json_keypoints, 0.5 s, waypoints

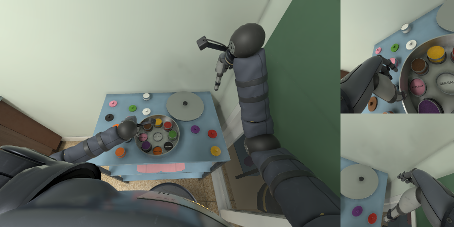R 574 -53 372, 0 0 -100, 100 0 0, 96, tips 15 -12 123, 21 106 124, 4 106 125, -13 107 122, -28 104 102. L 387 288 88, 0 0 -100, -80 -60 0, 37, tips 15 -11 124, 15 -83 126, 6 -43 73, -10 -41 63, -22 -40 56. Base. Camera 120 20 718, 55 15 -82, 27 -96 0
{"right": {"points": [574.1, -53.3, 491.7, 516.0, -53.3, 371.8, 632.0, -53.3, 371.7], "thumb": [14.9, -12.0, 123.1], "index": [21.1, 105.7, 124.2], "middle": [3.9, 106.3, 125.3], "ring": [-12.5, 106.7, 121.6], "little": [-28.2, 104.4, 102.2]}, "left": {"points": [387.4, 288.2, 208.1, 364.4, 271.3, 88.1, 410.3, 305.3, 88.1], "thumb": [15.1, -10.9, 124.3], "index": [15.2, -82.6, 125.6], "middle": [6.4, -43.3, 73.2], "ring": [-9.9, -41.1, 63.4], "little": [-21.9, -39.9, 56.3]}, "base": [0.0, 0.0, 0.000]}

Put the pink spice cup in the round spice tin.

{"right": {"points": [573.8, -53.6, 491.9, 515.8, -53.6, 371.9, 631.8, -53.7, 371.8]}, "left": {"points": [457.8, 379.0, 184.4, 433.3, 364.2, 64.3, 482.7, 394.2, 64.4], "thumb": [15.1, -10.3, 124.3], "index": [15.2, -83.0, 125.6], "middle": [6.4, -43.2, 74.2], "ring": [-9.9, -39.9, 65.5], "little": [-21.9, -39.9, 58.3]}}
